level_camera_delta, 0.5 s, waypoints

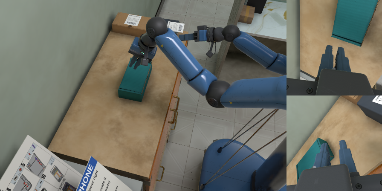R 193 882 1009, -87 39 31, 49 57 66, 21. L -33 829 785, -37 92 10, 89 38 -23, 9. Base. Camera 1040, 0 80 60, 100 -1 0

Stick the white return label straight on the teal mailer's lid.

R555474579447522508509 L485478503501500504491 B500500500
